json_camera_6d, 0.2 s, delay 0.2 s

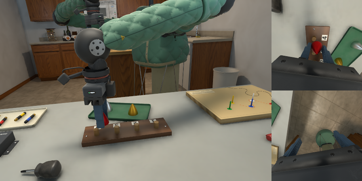R -210 -276 895, 5 94 35, -71 -22 67, 110. L -98 85 489, 5 94 35, 5 -35 93, 37. Camera 1102, -5 -94 -35
{"right": {"position": [-0.210, -0.276, 0.895], "rotation": [-0.704, 0.277, -0.654, -0.709, -0.215, 0.672], "gripper": 0.110}, "left": {"position": [-0.098, 0.085, 0.489], "rotation": [-0.998, 0.025, 0.063, 0.050, -0.352, 0.935], "gripper": 0.037}}

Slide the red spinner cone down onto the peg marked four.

{"right": {"position": [-0.211, -0.275, 0.895], "rotation": [-0.704, 0.277, -0.654, -0.709, -0.214, 0.672], "gripper": 0.110}, "left": {"position": [-0.117, 0.088, 0.477], "rotation": [-0.998, 0.027, 0.064, 0.050, -0.350, 0.935], "gripper": 0.036}}
